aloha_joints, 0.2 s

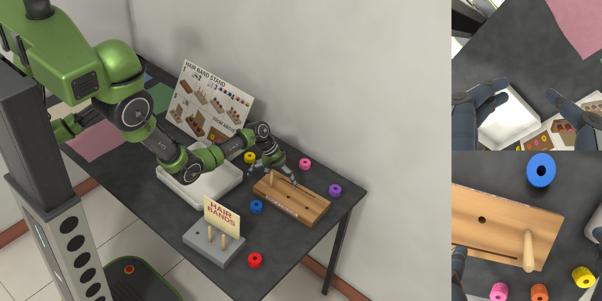R joints 3 20 66 -37 -69 -110, 617 -310 864, 0 0 -100, -43 90 0, 126, tips 0 -90 136, 12 91 135, -12 91 135. L joints -17 -20 132 -34 -91 -125, 360 201 994, 0 0 -100, 71 71 0, 50, tips 0 34 145, 12 -33 146, -12 -33 146. Torso joints 746. Base. Camera -409 -1071 2214, 52 51 -69, 70 -71 0
[-0.292, -0.347, 2.307, -0.600, -1.582, -2.186, 0.40, 0.000, 0.034, 0.145, 0.012, -0.033, 0.146, -0.012, -0.033, 0.146, 0.050, 0.355, 1.146, -0.652, -1.203, -1.914, 1.00, 0.000, -0.090, 0.136, 0.012, 0.091, 0.135, -0.012, 0.091, 0.135, 0.746, 0.000, 0.000, 0.000]

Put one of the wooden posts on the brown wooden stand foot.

[-0.292, -0.347, 2.307, -0.600, -1.582, -2.186, 0.39, 0.000, 0.034, 0.145, 0.012, -0.033, 0.146, -0.012, -0.033, 0.146, 0.050, 0.356, 1.149, -0.651, -1.206, -1.917, 1.00, 0.000, -0.081, 0.141, 0.012, 0.086, 0.138, -0.012, 0.086, 0.138, 0.746, 0.000, 0.000, 0.000]
